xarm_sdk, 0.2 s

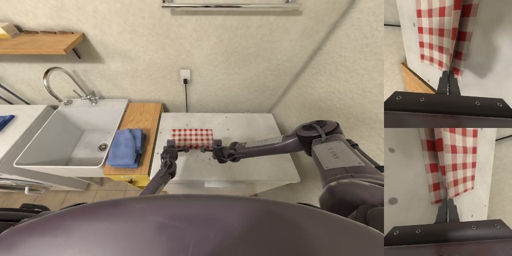R 501 -145 882, 64 1 -77, 77 0 64, 2. L 499 130 882, 64 10 -76, -77 0 -64, 2. Base. Head 0 56. Camera 126 -1 1643, 56 0 -83, 0 -100 0
right.set_servo_cartesian([500.8, -145.0, 881.7, 140.3, -0.6, 90.5])
right.set_gripper_position(19)
left.set_servo_cartesian([498.9, 129.6, 882.3, -139.8, 4.7, -86.2])
left.set_gripper_position(15)
base.move(0.0, 0.0, 0.0)
head.move(0.0, 56.0)

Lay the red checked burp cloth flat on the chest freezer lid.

right.set_servo_cartesian([499.7, -146.2, 875.5, 140.2, -0.4, 90.4])
right.set_gripper_position(26)
left.set_servo_cartesian([496.9, 131.1, 875.6, -139.9, 4.7, -86.0])
left.set_gripper_position(23)
